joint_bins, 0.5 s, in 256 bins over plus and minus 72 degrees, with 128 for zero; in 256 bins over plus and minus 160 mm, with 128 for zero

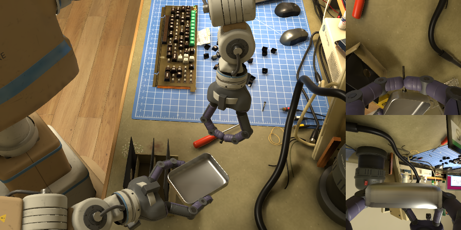R joints 75 -10 -86 45 -25 18 -27, 491 217 189, 13 91 -39, -99 14 0, 78, tips 0 -48 146, 0 47 147. L joints 112 52 -106 94 -72 13 -29, 464 337 196, 21 -20 -96, 94 30 14, 0, tips 0 8 130, 0 -6 131. Torso joints 510. Camera 728 -41 868, -46 40 -79, 66 75 0

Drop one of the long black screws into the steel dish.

128 128 128 128 128 128 128 128 128 128 128 128 128 128 120 108 140 118 131 127 173 1 128 128 128 128 128 128 128
